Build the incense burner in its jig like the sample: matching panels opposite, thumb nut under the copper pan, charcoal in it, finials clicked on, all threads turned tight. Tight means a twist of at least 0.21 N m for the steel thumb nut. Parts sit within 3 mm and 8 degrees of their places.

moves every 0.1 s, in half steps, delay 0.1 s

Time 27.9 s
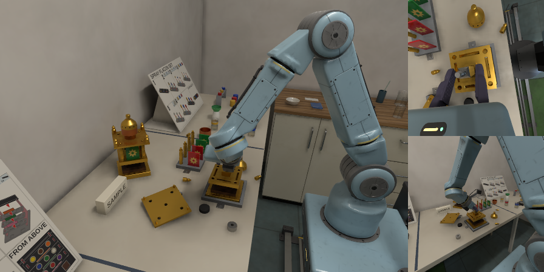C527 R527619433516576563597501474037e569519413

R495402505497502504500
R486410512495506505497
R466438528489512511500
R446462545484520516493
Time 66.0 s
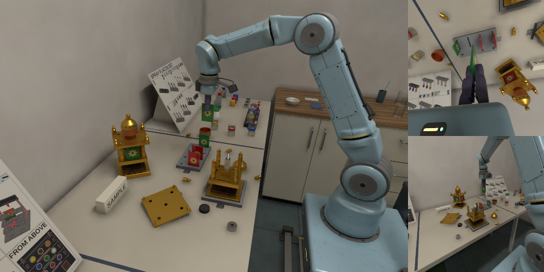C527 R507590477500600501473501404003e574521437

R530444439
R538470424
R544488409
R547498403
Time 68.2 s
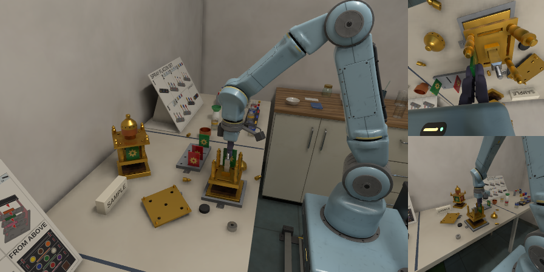C527 R526617442500600501473500404003e584513422

R500510500
R500512500
R500512500
R500510500
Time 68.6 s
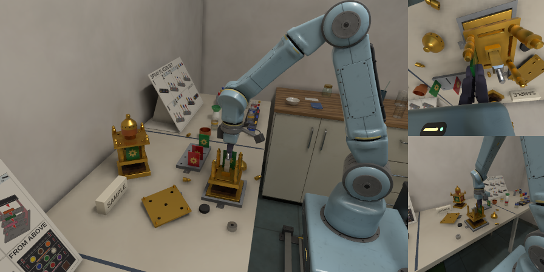C527 R525619442500600500473500404003e583513423

R500508500
R500508500
hold
hold
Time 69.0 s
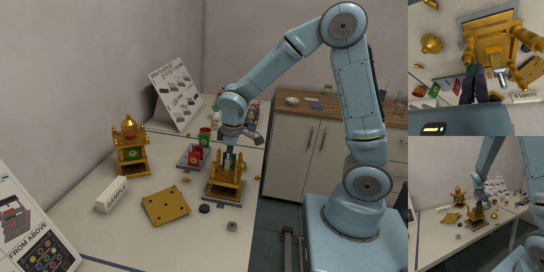C527 R525621442500600500473500404003e582514423

R500500500500500500510
R500500500500500500505
hold
hold
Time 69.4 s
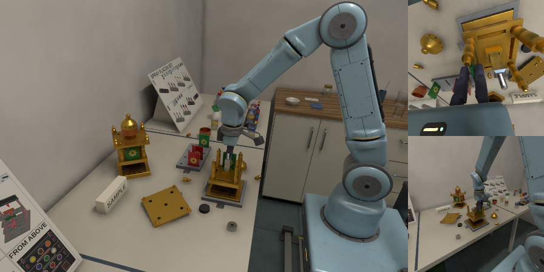C527 R525621442500600500473500404011e582514423

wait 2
R500494498
R500486498
R498468498
R498452498
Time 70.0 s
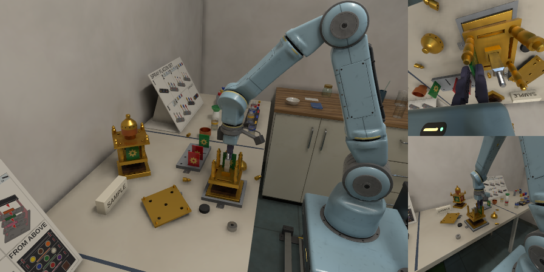C527 R526619442500600500473500404011e583513423

R494444503
R482448512
R462474529
R442498545500498500503
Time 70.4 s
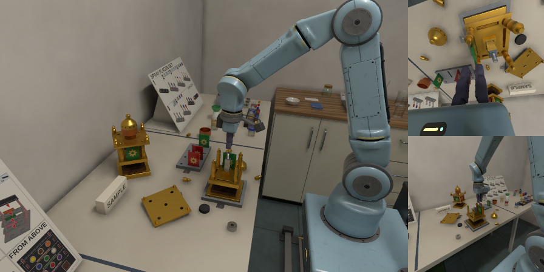C527 R524608442500600501473500404011e588511421

R428520555e437534548
R424532559
R426546559
R428554553
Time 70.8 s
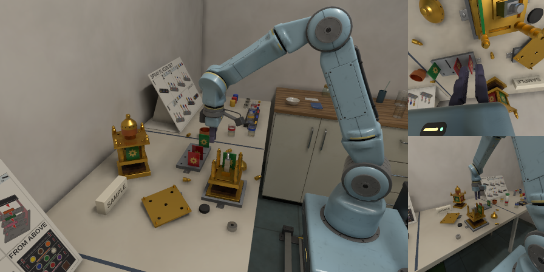C527 R509611453500600500474500403014e575518430

R442556543
R458554531
R475540519
R489520509
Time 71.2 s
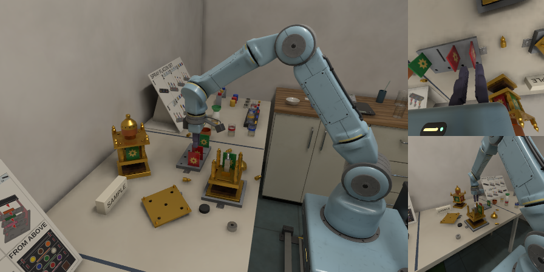C527 R496623463500600500474500403014e561529438

R498508502
R500504500
hold
hold
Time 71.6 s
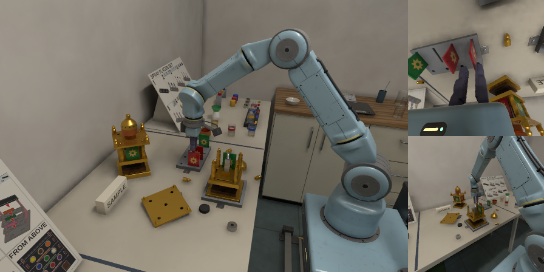C527 R495626464500600501474500403014e559531439

R500508500
R502520500
R502532500
R500538500500502500496
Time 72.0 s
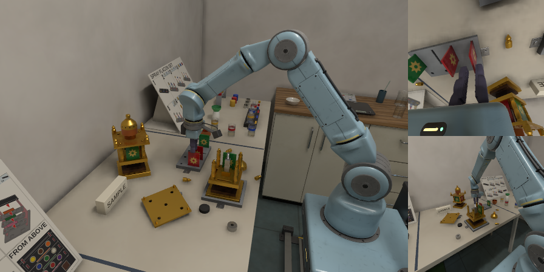C527 R495629464500600501474500403014e559531440

R500534500
R502524502
R501510504
R501504504
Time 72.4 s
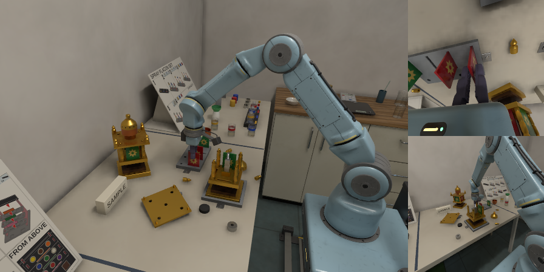C527 R495635465500600500473500404010e556534441

hold
hold
R500500500500500500490
hold
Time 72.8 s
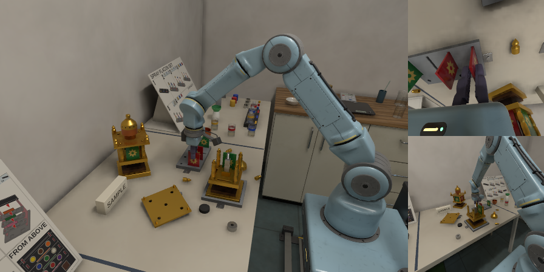C527 R495635465500600500473500404010e556534441

hold
hold
hold
hold
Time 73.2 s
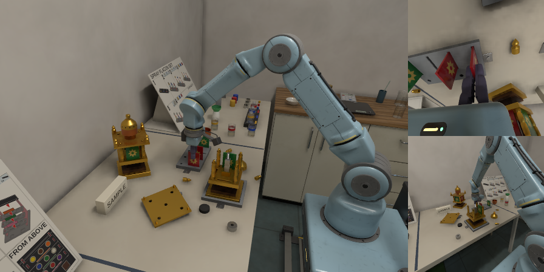C527 R495635465500600500473500404003e556534441

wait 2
R500494500
R500488500
R500472498500498500500
R500456498500494500500
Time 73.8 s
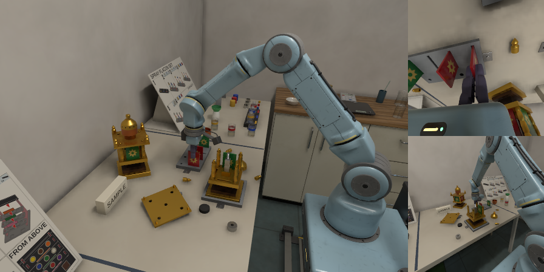C527 R495634465500600501473500404003e556534441

R503434494500482500500
R507420491500470500500
R510406487500454500500
R510402483498440498500
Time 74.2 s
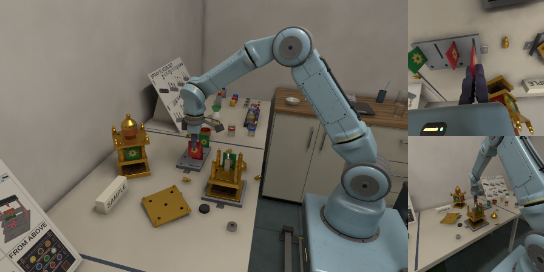C527 R496620464500600501486501401003e562528439

R511396479498434498500
R513396479500434500500
R515396478500432500500
R516406474498434500500
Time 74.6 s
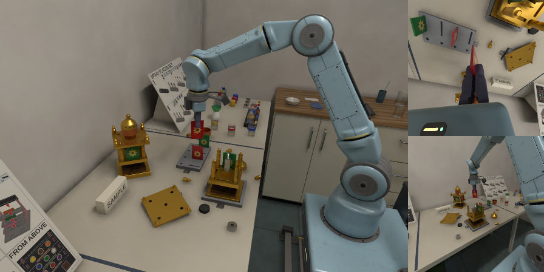C527 R499598460500600501533501406003e572521435

R521424462498434500500
R533442448500432500500
R545472431500434500500
R550496424500436500500
